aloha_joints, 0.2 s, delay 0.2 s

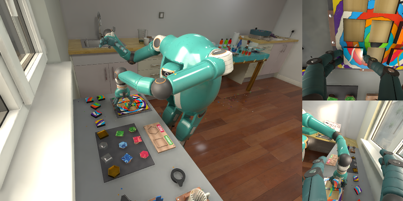R joints 26 54 24 118 125 -72 35, 395 -221 369, 25 96 -13, 92 -19 33, 126, tips 0 -75 146, 12 74 147, -12 74 147. L joints 89 14 -76 81 -103 85 -106, 406 -100 26, -1 -1 -100, -98 19 1, 50, tips 0 35 145, 12 -33 146, -12 -32 146. Torso joints 467. Base. Camera 726 634 598, -49 -68 -54, -83 56 6
[1.548, 0.247, -1.324, 1.421, -1.803, 1.489, -1.851, 0.40, 0.000, 0.035, 0.145, 0.012, -0.033, 0.146, -0.012, -0.032, 0.146, 0.462, 0.944, 0.417, 2.054, 2.176, -1.257, 0.613, 1.00, 0.000, -0.075, 0.146, 0.012, 0.074, 0.147, -0.012, 0.074, 0.147, 0.467, 0.000, 0.000, 0.000]

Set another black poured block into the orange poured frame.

[1.552, 0.367, -1.267, 1.617, -1.819, 1.524, -1.736, 0.41, 0.000, 0.036, 0.145, 0.012, -0.033, 0.146, -0.012, -0.034, 0.146, 0.491, 1.055, 0.324, 2.068, 2.014, -1.283, 0.585, 0.96, 0.000, -0.070, 0.146, 0.012, 0.069, 0.147, -0.012, 0.069, 0.147, 0.467, 0.000, 0.000, 0.000]
